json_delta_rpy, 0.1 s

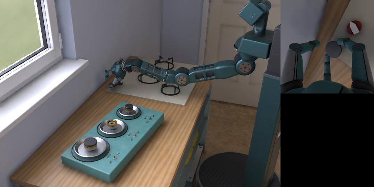R 776 323 56, 55 11 -83, -81 -16 -56, 53, tips 0 -32 152, 35 20 154, -28 16 153. Base. Camera -525 1606 1004, 56 -67 -49, -77 -63 -1

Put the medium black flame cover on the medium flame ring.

{"arm": {"position": {"x": -12.8, "y": 17.5, "z": 4.0}, "rotation": {"roll": 0.1, "pitch": 0.0, "yaw": 1.5}, "grip": 0.26, "index": {"index_x": -2.0, "index_y": -0.9, "index_z": -0.5}}}
